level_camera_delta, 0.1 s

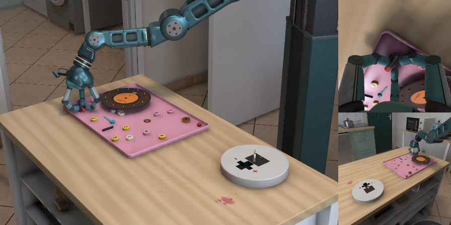R -313 854 1739, 0 100 0, 79 0 61, 25, tips 0 -21 136, 18 10 137, -18 10 137. Base. Camera 860, -1 45 89, 100 2 0

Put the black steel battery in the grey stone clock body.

R499500499500500500491t500502500i495497499m505497499 B500500500
